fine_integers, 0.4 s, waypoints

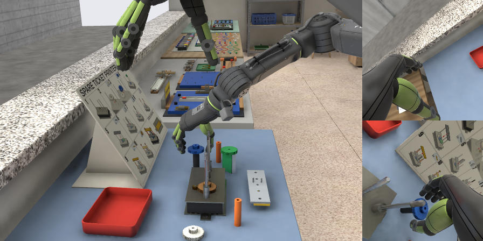R 532 -416 70, -2 -26 -97, 100 -6 0, 54, tips 15 12 125, 21 81 125, 4 81 125, -13 82 122, -28 84 109. L 551 66 410, 0 0 -100, -100 0 0, 96, tips 15 12 123, 21 -106 124, 4 -106 125, -13 -107 122, -28 -104 102. Base. Camera 503 619 513, 6 -94 -33, -100 -5 -3
53195,-41645,6968,21425,20272,-2882,5385,1499,1211,12460,2105,8086,12539,368,8105,12548,-1272,8157,12190,-2770,8355,10911,55091,6632,40971,22213,-22212,-47,9600,1507,1198,12309,2111,-10565,12424,399,-10619,12530,-1255,-10691,12154,-2815,-10436,10223,0,0,0

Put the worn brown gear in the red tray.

53192,-41620,10483,21425,20272,-2882,5370,1503,1259,12462,2102,8070,12538,373,8152,12547,-1269,8183,12192,-2788,8314,10872,55079,6611,40980,22204,-22205,-42,9600,1504,1196,12310,2112,-10564,12424,399,-10618,12530,-1257,-10691,12154,-2817,-10435,10223,-7,-3,-3
